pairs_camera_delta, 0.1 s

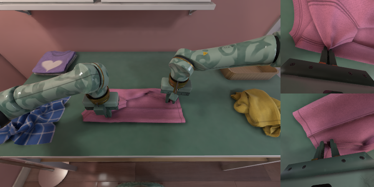R 139 32 535, 0 62 79, -99 -10 8, 20. L -132 85 477, 0 61 79, 100 -1 1, 3. Base. Head 0 52. Camera 457, 0 -62 -78

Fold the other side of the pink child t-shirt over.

R: position x=+1 y=+0 z=+0 grip=-5 | L: position x=+0 y=+0 z=+0 grip=+2 | base forward=+0 left=+0 turn_left=+0.0
